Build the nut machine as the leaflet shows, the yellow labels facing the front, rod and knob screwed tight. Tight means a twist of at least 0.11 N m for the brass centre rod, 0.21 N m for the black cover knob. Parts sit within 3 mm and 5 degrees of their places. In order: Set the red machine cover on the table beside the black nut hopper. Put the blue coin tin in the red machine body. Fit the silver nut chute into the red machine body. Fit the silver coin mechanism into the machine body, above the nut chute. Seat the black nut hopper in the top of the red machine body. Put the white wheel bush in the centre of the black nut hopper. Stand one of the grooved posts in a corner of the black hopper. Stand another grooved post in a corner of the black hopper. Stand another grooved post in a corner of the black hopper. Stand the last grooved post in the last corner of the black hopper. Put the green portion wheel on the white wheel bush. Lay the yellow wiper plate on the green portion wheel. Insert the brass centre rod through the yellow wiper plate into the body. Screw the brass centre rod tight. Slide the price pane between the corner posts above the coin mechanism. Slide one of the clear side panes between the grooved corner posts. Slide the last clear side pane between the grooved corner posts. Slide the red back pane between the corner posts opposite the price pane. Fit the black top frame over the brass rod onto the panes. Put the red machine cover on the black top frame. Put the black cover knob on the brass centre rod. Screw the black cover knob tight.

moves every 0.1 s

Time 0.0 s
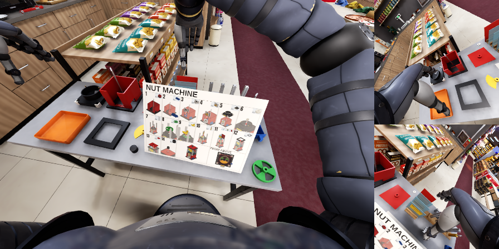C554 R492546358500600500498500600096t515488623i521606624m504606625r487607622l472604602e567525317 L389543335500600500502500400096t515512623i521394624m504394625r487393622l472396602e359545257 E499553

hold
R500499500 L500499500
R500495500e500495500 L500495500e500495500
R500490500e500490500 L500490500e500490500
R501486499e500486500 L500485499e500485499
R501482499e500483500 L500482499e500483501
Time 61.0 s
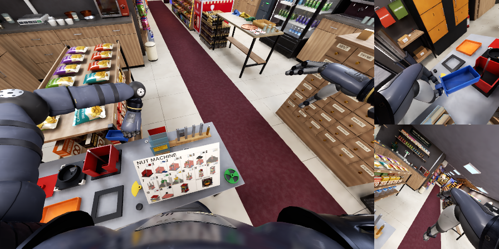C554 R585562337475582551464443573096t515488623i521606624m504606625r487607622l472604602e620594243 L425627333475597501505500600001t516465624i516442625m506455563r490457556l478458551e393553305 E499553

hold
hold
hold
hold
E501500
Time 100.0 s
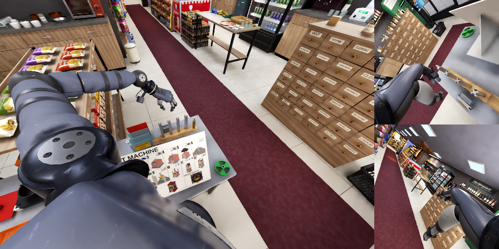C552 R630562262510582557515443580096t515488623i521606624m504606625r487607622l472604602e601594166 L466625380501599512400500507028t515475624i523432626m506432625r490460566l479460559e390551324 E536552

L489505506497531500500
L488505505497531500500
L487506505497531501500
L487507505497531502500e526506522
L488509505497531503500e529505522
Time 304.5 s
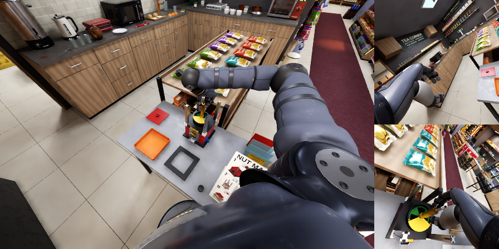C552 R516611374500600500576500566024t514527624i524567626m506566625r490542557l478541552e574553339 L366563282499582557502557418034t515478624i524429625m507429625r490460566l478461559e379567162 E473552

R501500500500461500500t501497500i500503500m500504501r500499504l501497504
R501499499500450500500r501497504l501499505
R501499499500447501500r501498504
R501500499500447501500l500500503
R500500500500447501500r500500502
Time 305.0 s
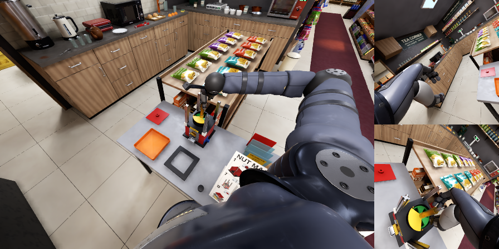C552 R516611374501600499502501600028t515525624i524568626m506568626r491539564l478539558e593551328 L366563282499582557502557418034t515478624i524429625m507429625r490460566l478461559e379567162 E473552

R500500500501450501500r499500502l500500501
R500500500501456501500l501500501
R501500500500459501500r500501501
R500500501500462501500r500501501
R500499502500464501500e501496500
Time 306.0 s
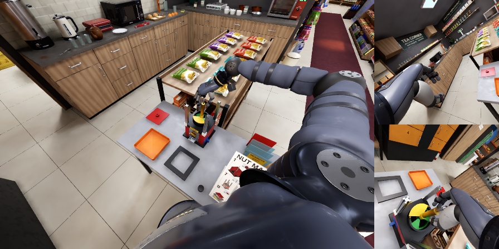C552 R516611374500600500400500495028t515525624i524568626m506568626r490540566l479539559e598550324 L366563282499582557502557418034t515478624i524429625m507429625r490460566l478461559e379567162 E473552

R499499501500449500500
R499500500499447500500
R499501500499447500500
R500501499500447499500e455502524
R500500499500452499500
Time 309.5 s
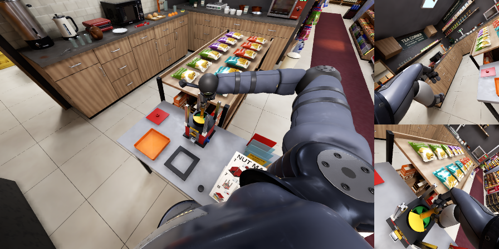C553 R516611374499600500534500594011t514534624i524559625m506560625r490543556l478542551e589551331 L366563282499582557502557418034t515478624i524429625m507429625r490460566l478461559e379567162 E473552

R501498500499554499500
R501498500499546500500t504523491i497488495e463504518
R501498499500531499500t504525490i497487495m499489495
R501498499500517499500t504527489i497486495m499488495e486496506
R501498499500507500500
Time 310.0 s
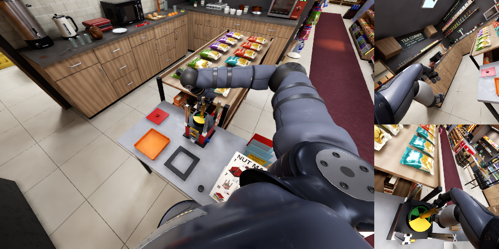C553 R516611374500600500582500557011t514534624i524559625m505560625r490543556l478542550e572552339 L366563282499582557502557418034t515478624i524429625m507429625r490460566l478461559e379567162 E473552

Ri497485494m500488494
Rm500489494
Rt504526490i498486495m500489495
Rt502513496i499493498m500494498
Rt500501500i499500500m500500501e501495500
R501498499500499500500t500499500i499502500m500501500
R501498499500498500500t500498500i500503500m500503500e501492500
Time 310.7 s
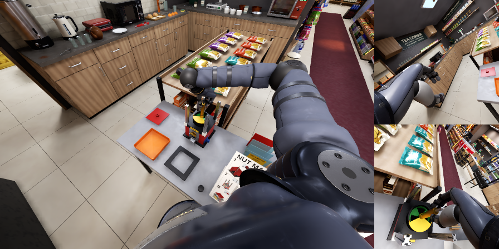C553 R516611374500600500582500557014t514531625i524561626m505561626r490543556l478542550e572551339 L366563282499582557502557418034t515478624i524429625m507429625r490460566l478461559e379567162 E473552

R501499499500496500500t500497499i500503499m500504499e503494499
R501500500500494500500t500494500i500507500m500507500r500499502l500499501e504495499
R501501500499482500500t500494500i500506500r500498506l501498505
R500500500499463500500t501497500r500499504l500498504
R500500500500451500500i500501500m501501500r500499503l500500504
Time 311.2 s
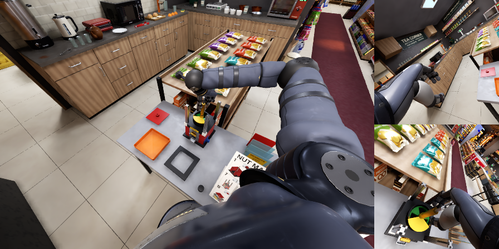C553 R516611374500600499561500580028t514525624i524568625m506568626r490541560l478540554e579548337 L366563282499582557502557418034t515478624i524429625m507429625r490460566l478461559e379567162 E473552

R501499499500448501500r500499505l500499504
R501500499500447501500l501499504
R500500500501447501500r500500504
R500500500501450501500
R500500500500455501500l500500501
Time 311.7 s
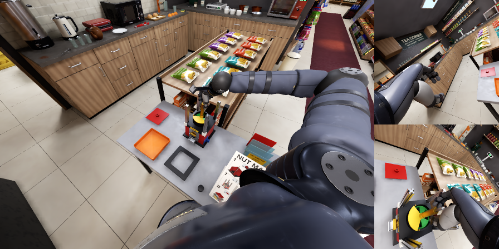C552 R516611374501600500468500595028t515525624i524568625m507568625r490540565l479539559e599549323 L366563282499582557502557418034t515478624i524429625m507429625r490460566l478461559e379567162 E473552

R500500500500459501500
R500499500500462501500
R500499501500464501500
R500499502500465501500e498497502 Le500499500
R500500501500465500500
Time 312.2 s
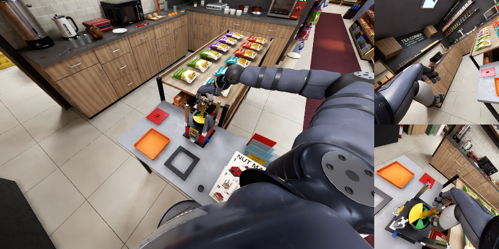C552 R516611374501600500413501550028t515525624i524568625m507568625r490540566l478539560e603548320 L366563282499582557502557418034t515478624i524429625m507429625r490460566l478461559e379567162 E473552

R500499501500464500500
R499500500500462501500e487501514
R499500500500457501500
R500500500500451500500
R500500500500447500500e463502528
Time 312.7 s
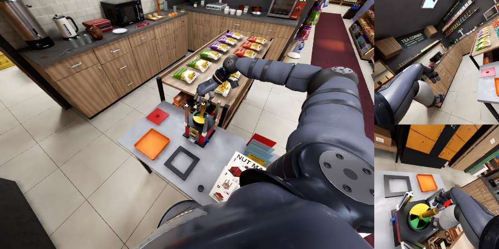C552 R516611374500600500403500475028t515525624i524568625m507568625r490540566l478539560e593550328 L366563282499582557502557418034t515478624i524429625m507429625r490460566l478461559e379567162 E473552

R499500500500446500500
R499499500500447499500
R500500499500449499500
R500500499500460499500e465499515
R500500500500474499500
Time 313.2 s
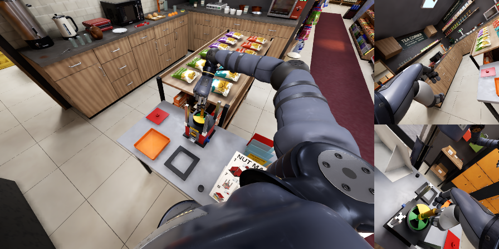C553 R516610374499600500462500408028t515525624i524568625m507568625r490540566l478539560e572550340 L366563282499582557502557418034t515478624i524429625m507429625r490460566l478461559e379566162 E473552

R501500500500487499500
hold
R501500500500499499500
hold
Rt500503500i500497500m500496500
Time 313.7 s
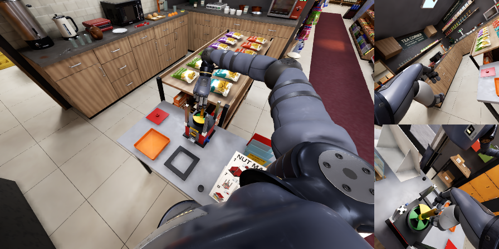C552 R516611374500600500473500404028t515525624i524568625m507568625r490540566l478539560e568550341 L366563282499582557502557418034t515478624i524429625m507429625r490460566l478461559e379566162 E473552

R500500500500501500500t500511500i500489500m500489500
R500500500500503500500t500507499i499497499m500497499
R501500500500505500500t500499500i500498500m500498500
R500500499500509500500t500504499i500498500m500497499
R500500499500526500500t502516495i499490498m499490497r500500498l501500498
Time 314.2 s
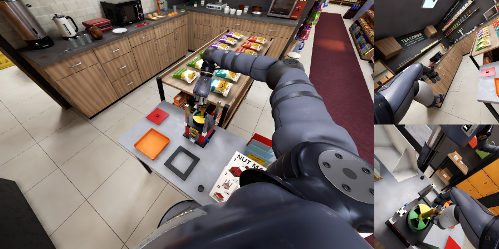C553 R516611374500600500465500406017t515530624i524562625m507562625r490540566l478539560e570550340 L366563282499582557502557418034t515478624i524429625m507429625r490460566l478461559e379566162 E473552

R500500499500543500500t503528490i498485495m499486494r500500497e537497485
R501500499500551500500t504532486i497485494m499486493l501500497
R501500499500553500500r500500497
R501500499500553501500m499486493r500500497l501500497
R501500499501553501500r500500497e538495473
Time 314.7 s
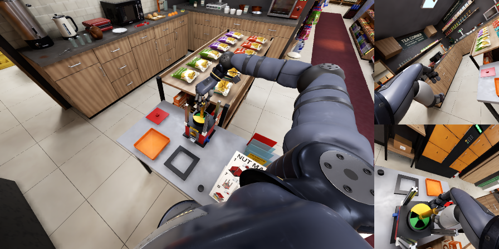C553 R516610374500600500405500470011t513533624i523559625m506559625r490540562l479539556e591549329 L366562282499582557502557418034t515478624i524429625m507429625r490460566l478461559e379566162 E473552

R500500499501548500500t506530487r500500497l500500498
R501500499500542500500m500485493r500501497l500500498
R501500500500538500500
R500500499500536500500r500501498l500501498
R500500499500535500500
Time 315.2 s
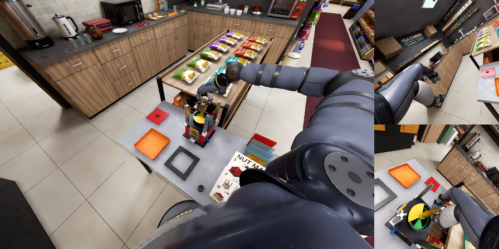C553 R516611374501600500412501547011t514533624i523559625m506559625r490541558l479539553e602548320 L366563282499582557502557418034t515478624i524429625m507429625r490460566l478461559e379567162 E473552

R500500499500535500500t505528488r499501499
R500500499500536500500
R500500499501538500500m499486493r500501499l500501499
R500500499501541499500
R500500499500547499500e477498521
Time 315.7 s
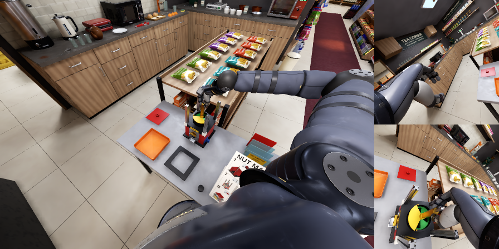C552 R516611374500600500463500593011t514533624i523559625m505559625r490542556l478541551e600548322 L366563282499582557502557418034t515478624i524429625m507429625r490460566l478461559e379566162 E473552

R500499500500552500500r499501499l500501500
R500499500500553499500e459499530
R500499500500553499500
R501499500500554499500e456502526
R501499500500548499500
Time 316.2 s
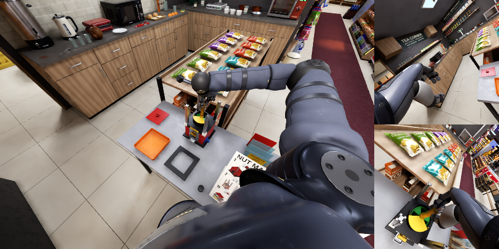C553 R516611374499600500558500582011t514533624i523560625m505558625r489543556l478542551e580548336 L366563282499582557502557418034t515478624i524429625m507429625r490460566l478461559e379566162 E473552

R501499500500534499500
R501499499499520499500
R501499499499509499500e490498504
hold
R501499499500500500500
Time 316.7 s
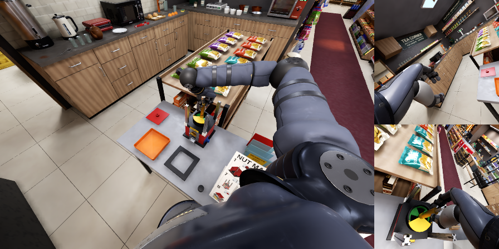C553 R516611374500600500583500556010t514533624i523560625m505558625r489543556l478542551e571549340 L366563282499582557502557418034t515478624i524429625m507429625r490460566l478461559e379566162 E473552

hold
Rt503517494i499491497m501492496
R501499499500499500500t500503499i500498499m500499499
Rt500499500i500501500m500501500
R501499500500499500500t500498500i499503500m499502500
R501499500500497500500t500497500i499503500m499504500
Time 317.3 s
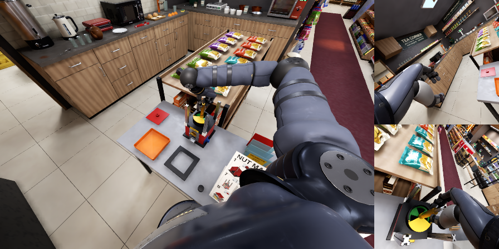C553 R516611374500600500582500557015t515530624i523562625m505560625r489543556l478542551e572549340 L366563282499582557502557418034t515478624i524429625m507429625r490460566l478461559e379566162 E473552

R500499499500494500500t500495500i500506500m500507500r500499501l500499501
R500500499500485500500t500495500m501507500r500499502l500500503
R500501500500467500500r500498506l500499504
R501500500500453500500t500499500r500499504l501498506e539495481
R501499500500448501500i500501500
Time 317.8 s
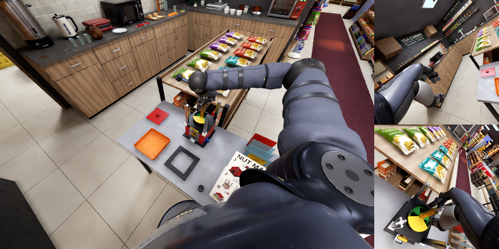C553 R516611374501600500548500588027t514525624i523568625m505568625r490541561l478540556e582547335 L366563282499582557502557418034t515478624i524429625m507429625r490460566l478461559e379566162 E473552

R501499500500447501500m501501500r500500502l501500502
R500500499500447500500l501500502e540499470
R500500500500449500500r500500502
R500500500500454501500r500500502
R500500500500458501500r500500502e516497484 Le500501500
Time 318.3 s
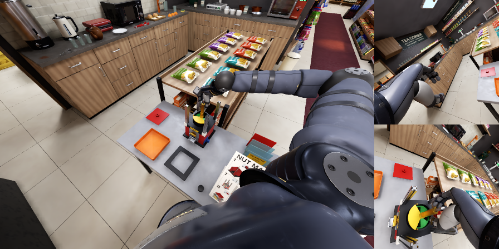C552 R516611374501600500456501590028t514525624i523568625m506568625r490541563l479540559e601548322 L366563282499582557502557418034t515478624i524429625m507429625r490460566l478461559e379567162 E473552

R500500500500462501500r500500502
R500499501500465501500r500500502
R500500501500466501500
R500500501500465501500
R501499501500464501500
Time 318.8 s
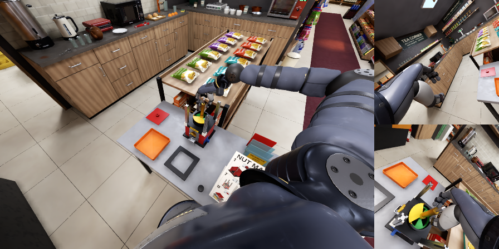C552 R516611374501600500409501542028t514525624i523568625m506568625r490540566l479540559e602547320 L366563282499582557502557418034t515478624i524429625m507429625r490460566l478461559e379567162 E473552

R500499501500463501500
R499500500500459500500e482509517 Le500501500
R499500499500452500500
R499500500500448500500
R499500501500447500500
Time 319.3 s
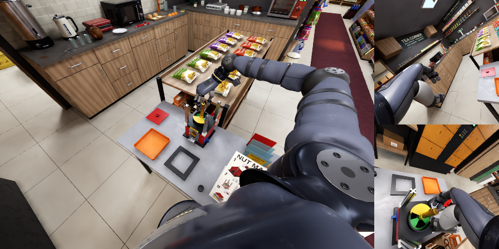C552 R516611374500600501408500461028t514525624i523568625m506568625r490540566l479540559e590551330 L366563282499582557502557418034t515478624i524429625m507429625r490460566l478461559e379567162 E473552

R500500500500447499500e455501527
R500500500500447499500
R500499500500456499500e461496517
R500500500500470499500
R501500500500484499500
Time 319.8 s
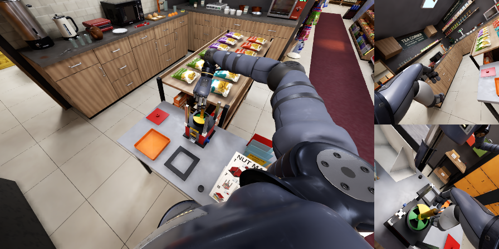C553 R516611374499600500468499405028t514525624i523568625m506568625r490540566l479540559e570552340 L366564282499582557502557418034t515478624i524429625m507429625r490460566l478461559e380567162 E473552

R502501499500494499500
R501500500
hold
hold
hold
Rt501504500i500495500m500496500
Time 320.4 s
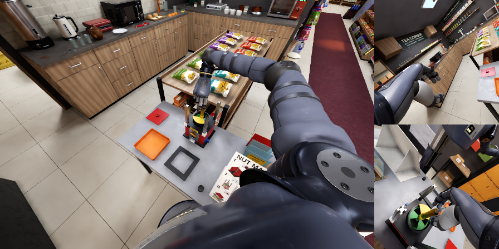C552 R516612374500600500473500404028t514525624i523568625m506568625r490540566l479540559e569552341 L366564282499582557502557418034t515478624i524429625m507429625r490460566l478461559e379567162 E473552

R500500500500502500500t501511500i500489500m500489500
R500500500500506500500t501503500i500498500m500499500
R501500500500511500500t501512497i499495498m500496498r500500498l500500499
R501500499500527500500t502522492i499492496m499493496r500500497l500500497e523498492
R500500499500544500500t503530487i498487495m499488494
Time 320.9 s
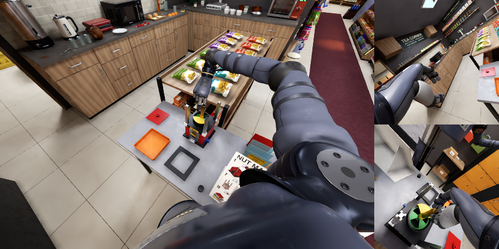C553 R517611374500600500452500412013t514533623i523560624m506561623r490540564l478540558e574551339 L366563282499582557502557418034t515478624i524429625m507429625r490460566l478461559e379567162 E473552

R500499498500552500500t504527488m499490496r500500497l501501497
R500499498500553501500t505528488i498487496m500489496r500500497e545497474
R500499498500553501500l501501498
R500499499500552500500i498486495m500488495r500500497l500500498
R500499499500547500500l500500498
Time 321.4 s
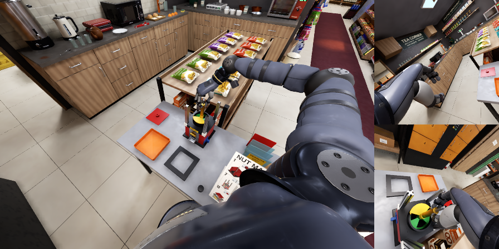C552 R516612374501600500400501491011t514534623i524560625m506561624r490540560l479541554e595550326 L366563282499582557502557418034t515478624i524429625m507429625r490460566l478461559e379567162 E473552

R500499499501542501500
R500499499501539500500r500501498l500501498
R500499499500536500500e509494491 Le500500499
R500499499500535500500
R500499499500536500500r500501499l500500499
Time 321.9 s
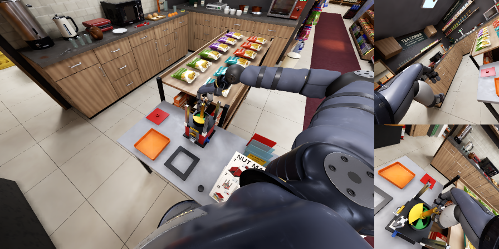C553 R516611374500600499419501559011t514535623i524560625m506561624r490541557l478542552e603548319 L366563282499582557502557418034t515478624i524429625m507429625r490460566l478461559e379567162 E473552

R500499500501538500500
R500499500501539500500
R500499500500542500500r500501499
R500499500500548499500
R500499501500552499500
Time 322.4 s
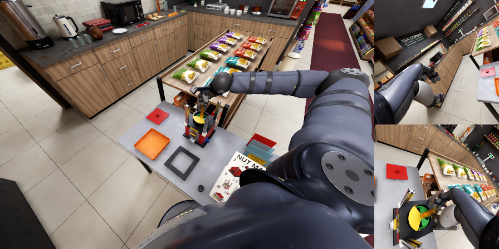C552 R516611374500600500485500599011t515535623i524560625m506561624r490542556l478541551e597549325 L366563282499582557502557418034t515478624i524429625m507429625r490460566l478461559e379567162 E473552

R500499501500553500500e460499530
R501499500500554500500
R501499501500554499500
R501499500500545499500e464502518
R502499500500531499500
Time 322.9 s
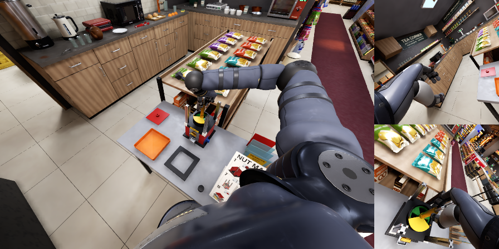C553 R516611374500600501572500569011t515534623i524560625m506560624r490543556l478541551e576550338 L366563282499582557502557418034t515478624i524429625m507429625r490460566l478461559e379566162 E473552

R502498500499518500500
hold
hold
R502499499500500500500
hold
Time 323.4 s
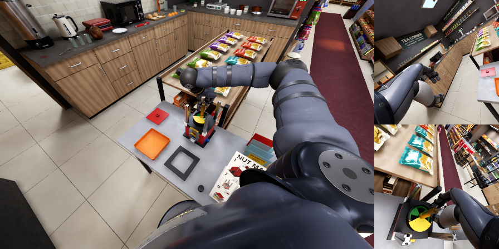C553 R516611374500600500583500556011t515534623i524560625m506560624r490543556l478541551e572550340 L366563282499582557502557418034t515478624i524429625m507429625r490460566l478461559e379566162 E473552

hold
Rt502514495i499493497m500494497
R502499500500499500500t500499500i500499500m500499500
R502499500500498500500t500499500i500502500m500502500
R501499500499497500500t500498500i500503500m500503500
R501499499499495500500t500498500i500504500m500504500
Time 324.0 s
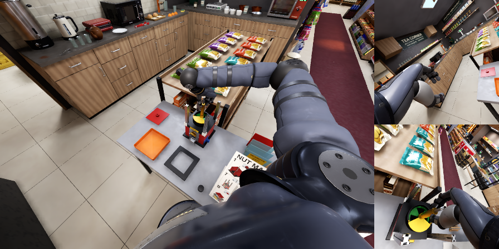C552 R516611374501600500581500559017t515530624i524563625m506562624r490543556l478541551e572550340 L366563282499582557502557418034t515478624i524429625m507429625r490460566l478461559e379566162 E473552

R501500500500489500500t500495500i500505501m500505501r500499502l500499501
R501500500500473501500t500495500m500504501r500497503l501497503
R500500500500456501500i500503500m500503501r500498506l501498505
R501500499500448500500r500499504e542495478
R501500499500447500500m500501500r500500503
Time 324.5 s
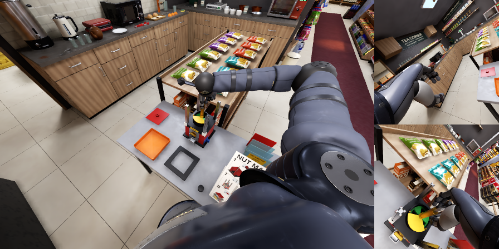C552 R516611374501600500525500597027t515525624i524568625m506567625r490540562l479539556e585549333 L366563282499582557502557418034t515478624i524429625m507429625r490460566l478461559e379567162 E473552

R500500499500447501500m500501500r500500502l500501503
R500500500500448501500r500500502
R500499500500452501500r500500502l500500502
R500499500500457501500r500500502l500500501e518497484
R500499500500461501500r500500502l500500501
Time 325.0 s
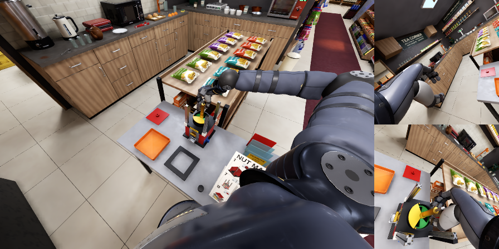C552 R516612374501600500440501580028t515525624i524568625m506568625r490540565l478540559e602549320 L366563282499582557502557418034t515478624i524429625m507429625r490460566l478461559e379567162 E473552

R500500501500463501500l501500501
R500500501500464501500
R500499501500465501500
R500500501500465501500
R500500500500464501500
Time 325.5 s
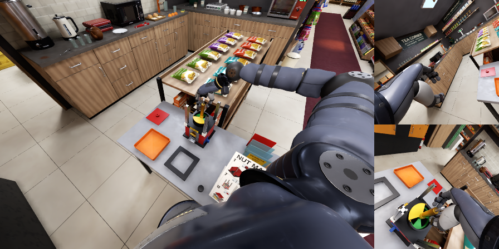C552 R517612374500600500403500525028t515525624i524568625m506568625r490540566l479539559e601549321 L366563282499582557502557418034t515478624i524429625m507429625r490460566l478461559e379567162 E473552

R499500500500460500500
R500500500500453500500
R499500500500448500500
R499500500500447500500
R500500500500447500500e457504526
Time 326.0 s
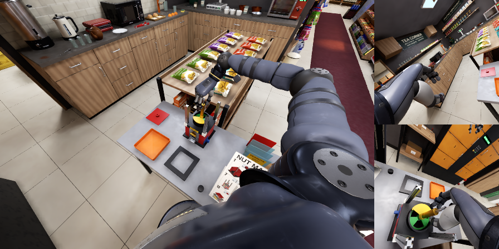C553 R516612374500600500421500439028t515525624i524568625m506568625r490540566l479539559e587553332 L366563282499582557502557418034t515478624i524429625m507429625r490460566l478461559e379567162 E473552

R500500500500447500500e454498525
R500499500500453499500
R500499500500467498500
R500499500500481499500e484496505
R502500500500492499500
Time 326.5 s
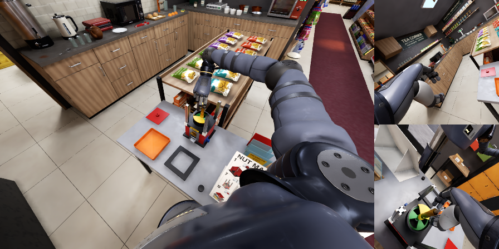C553 R516610374499600499473499404028t515525624i524568625m506568625r490540566l479539559e570551340 L366562282499582557502557418034t515478624i524429625m507429625r490460566l478461559e379567162 E473552

hold
hold
hold
R499500500
hold
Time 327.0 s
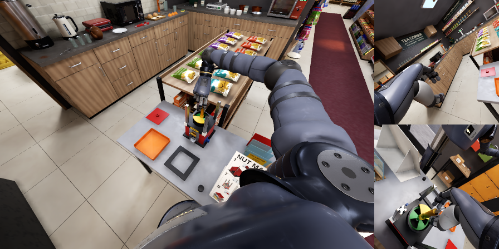C553 R516611374500600499473499404028t515525624i524568625m506568625r490540566l479539559e569551341 L366563282499582557502557418034t515478624i524429625m507429625r490460566l478461559e379566162 E473552

R500501500
hold
hold
hold
R499500500500501500500t500506500i500494500m500493500
R500500500500502500500t500511500i500490500m500489500
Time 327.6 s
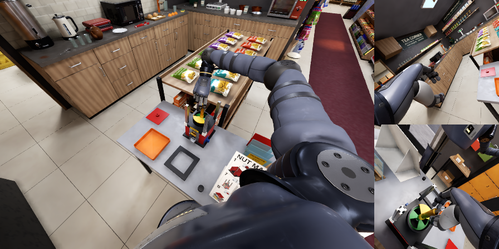C552 R516611374500600499472500404022t515528624i524565625m506565625r490540566l479539559e568551341 L366563282499582557502557418034t515478624i524429625m507429625r490460566l478461559e379566162 E473552

R500499500500505500500t500504500i500497500m500498500
R500499500500511500500t501507498i499498499m500498498r500500499l500500499
R500500499501527500500t502518493i498495497m500494496r500500497l500500497
R501500499501544500500t503529488i498488495m499488494e539498484
R501499498500552501500r500500497l500500497
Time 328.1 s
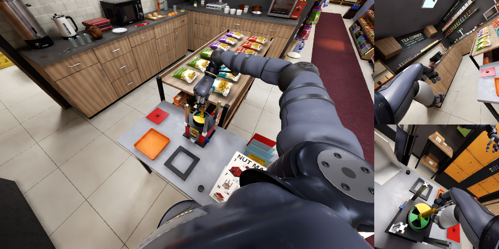C553 R516610374501600500429501429011t514534623i523561624m506560623r490540563l479540557e578551337 L366562282499582557502557418034t515478624i524429625m507429625r490460566l478461559e379566162 E473552

R501499498500553501500t504527488i498487495m499489495r500500497
R500499498500553500500t505527488m500488495l501501498e541496473
R499499498500552500500t506527489i498487496r500500497l501501498
R499499498500547501500l500501498
R500499498501541501500r500501497l500500498
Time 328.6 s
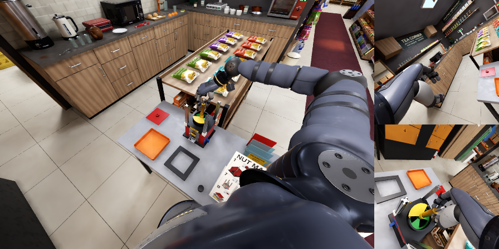C553 R516611374501600500401501515011t513534623i524560625m506560624r491540559l479541553e598550324 L366563282499582557502557418034t515478624i524429625m507429625r490460566l478461559e379566162 E473552

R500499499501538500500
R499500499500537500500t506526488i497486495l500501498e510495491
R499500499500536500500r499501499
R499500499500536500500
R499500499500537500500
